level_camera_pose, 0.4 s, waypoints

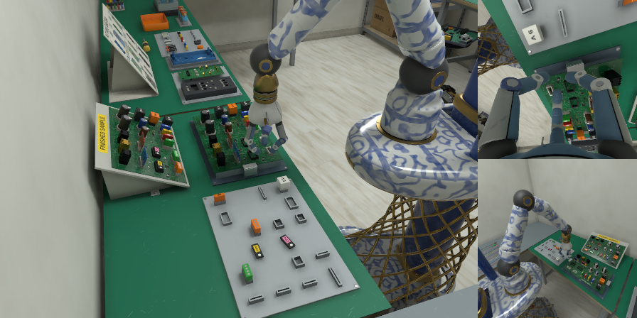R 61 597 813, 2 100 1, -87 2 50, 31, tips 0 -23 146, 20 12 147, -20 11 147. Base. Camera 697, -1 62 79, 100 2 0
R515649453502600501413502550031t500500500i500500500m500500500 B500500500

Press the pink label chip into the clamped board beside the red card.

R519649426501600500400501506031
